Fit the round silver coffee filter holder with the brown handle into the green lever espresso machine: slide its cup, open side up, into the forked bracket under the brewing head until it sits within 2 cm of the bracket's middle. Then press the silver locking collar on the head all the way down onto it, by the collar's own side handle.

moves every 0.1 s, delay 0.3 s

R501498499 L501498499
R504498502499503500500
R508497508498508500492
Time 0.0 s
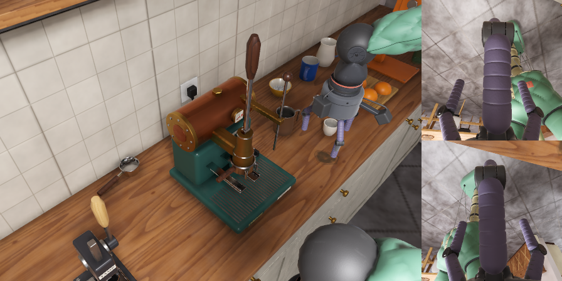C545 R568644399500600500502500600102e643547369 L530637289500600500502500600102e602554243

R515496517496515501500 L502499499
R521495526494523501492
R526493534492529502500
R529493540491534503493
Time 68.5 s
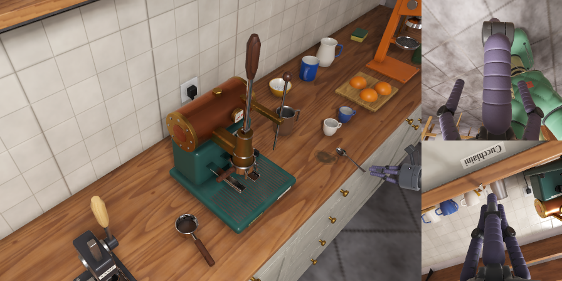C545 R643737454429542556448522417011e668653357 L530732289500600500502500600102e602649244

R492494515520469470500
R492493515519468471500
R493494515518467472500
R492496515517467473494
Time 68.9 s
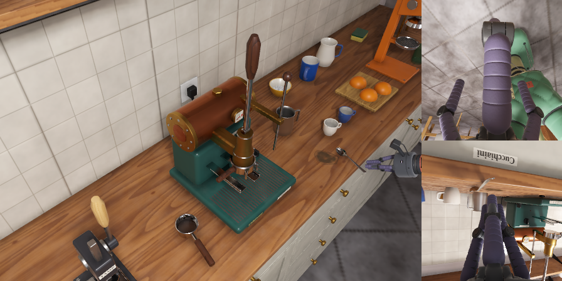C545 R640735460433560544497557418006e668652361 L530732289500600500502500600102e602649244

R492499515515468476500
R492502514513471479500
R492507512510476483500
R493511510507481486500
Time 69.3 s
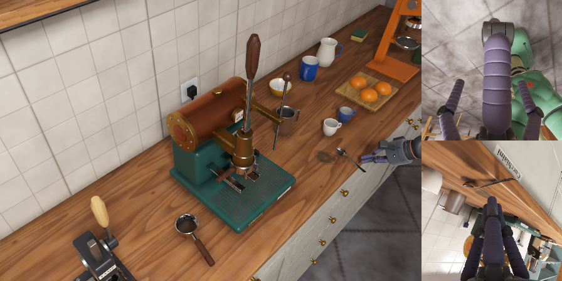C545 R637734465439573533545565439002e668653367 L530732289500600500502500600102e602649243

R495509506504488491500
R497505503
hold
hold
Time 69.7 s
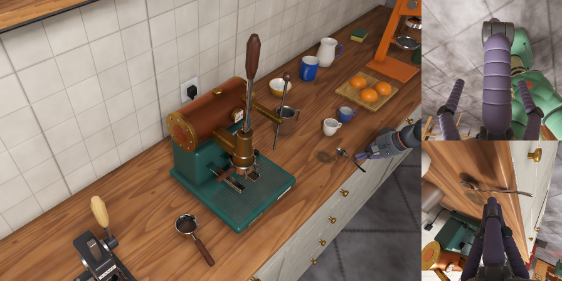C545 R634737470447581525571559462002e667655373 L530732289500600500502500600102e602649243

R501498499
hold
R501499499
R500501499
R499504498
R498506498
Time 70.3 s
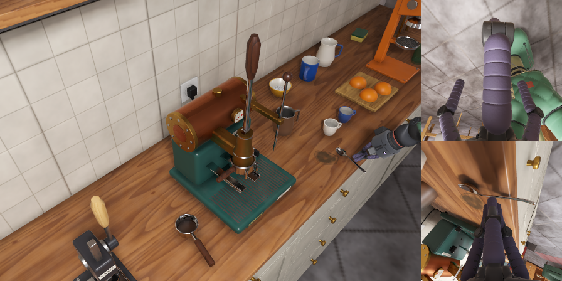C545 R634738470448582524574557465002e667656374 L530732289500600500502500600102e602649243

R498505498
R499504498
hold
R501501499
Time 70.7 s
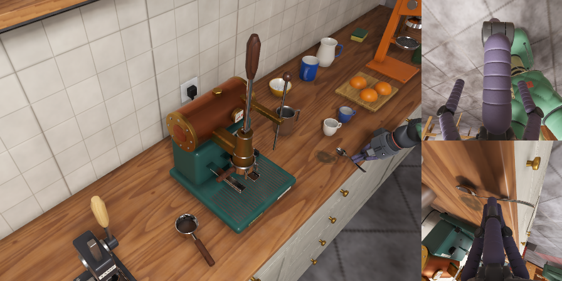C545 R633740470448582524574557465002e666656374 L530732289500600500502500600102e602649243

R501501499
R501502499
R499502500500501500500
R496502503500502500500
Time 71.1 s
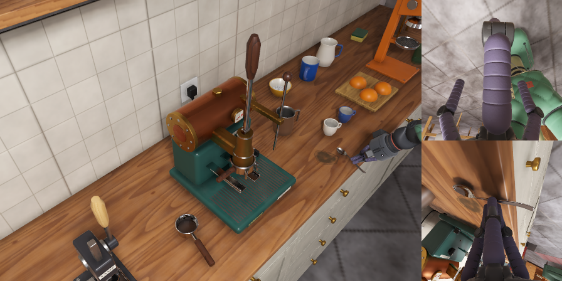C545 R633741470448582524574558465002e666656374 L530732289500600500502500600102e602649243

R490502507500504500500
R483501511500505500500
R478502515500507500500
R474503517500508500500
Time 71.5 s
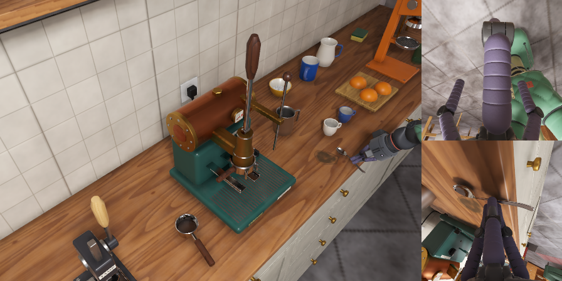C545 R632741471448582526573558464002e666657375 L530732289500600500502500600102e602649244

R472503518500509500500
R471503518500509500500
R471502518500509500500
R471502518500509500500
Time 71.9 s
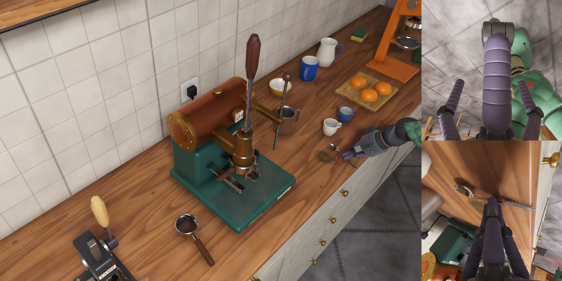C545 R624740476451582530570557458002e664657378 L530732289500600500502500600102e602649244

R474502516500509501500
R478502513500507501500
R484502509500505501500
R491502505500503500500
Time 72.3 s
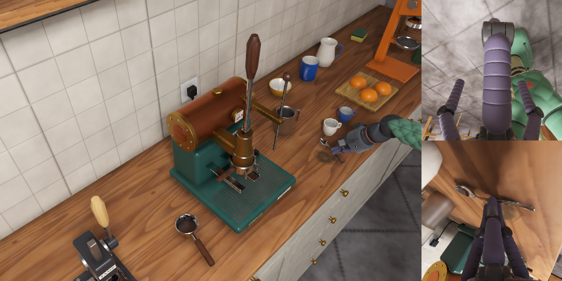C545 R616740482454582534566557452002e661658381 L530732289500600500502500600102e602649244

hold
hold
hold
hold
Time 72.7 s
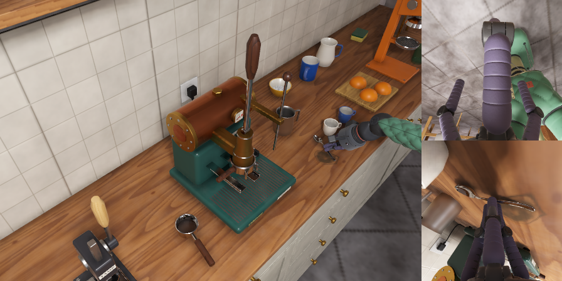C545 R611740485456582537563558448002e659660383 L530732289500600500502500600102e602649243

R502496496
R503495492
R505495487499500500500
R507496484
R507500484
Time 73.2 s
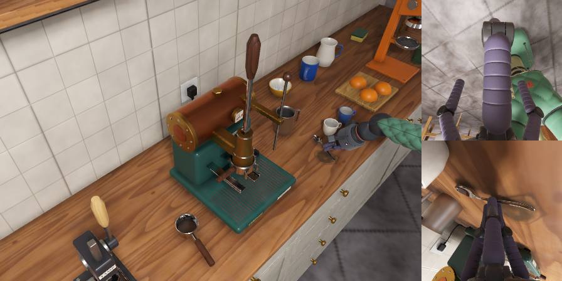C545 R611740485456582537563558448002e659659383 L530732289500600500502500600102e602649243

R506504487
R504504492
hold
hold
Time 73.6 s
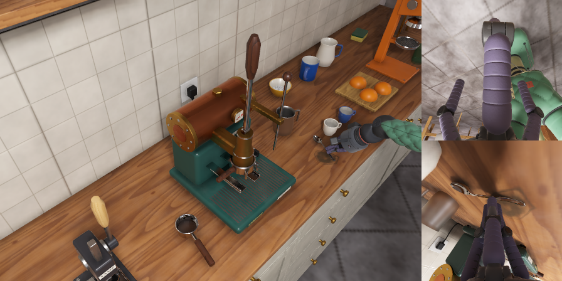C545 R612740480456582536563557448002e660657379 L530732289500600500502500600102e602649243

hold
hold
hold
R501500499
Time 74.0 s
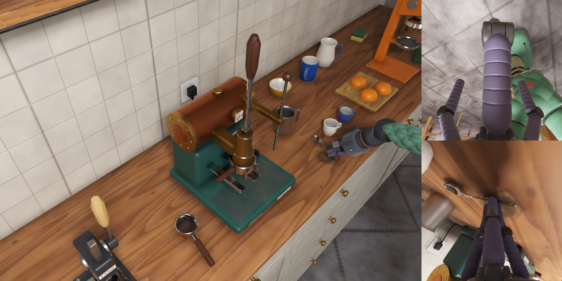C545 R613741479456582536563557448002e660657379 L530732289500600500502500600102e602649243

R501501499
R500502499500501500500
R498502501500502500500
R496502504499504500500
R492502508499506500500
R489502511499508499500
